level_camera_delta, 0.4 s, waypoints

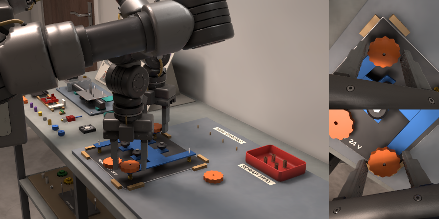R -85 541 1060, 0 100 0, 100 0 -7, 55. L -31 541 1293, 0 100 0, 89 0 -46, 55. Camera 1456, 0 36 93, 100 1 0

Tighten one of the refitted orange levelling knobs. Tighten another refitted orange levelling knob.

R500500500500399500500 L500500501500398500500
